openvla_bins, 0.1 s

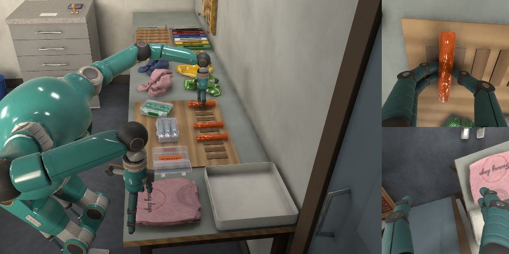R -141 218 958, -2 83 55, 14 -54 83, 126, tips 0 -75 146, 12 74 147, -12 74 147. L 59 -127 1826, 0 85 53, 12 53 -84, 23, tips 0 21 145, 12 -19 147, -12 -19 147. Base. Camera 933, 2 -83 -55

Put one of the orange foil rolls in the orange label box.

128 128 128 128 128 128 255 128 128 128 128 128 128 128 128 128 128 118 120 128 128 128 16 128 128 128 128 128 128 128 128 128 128 128 128
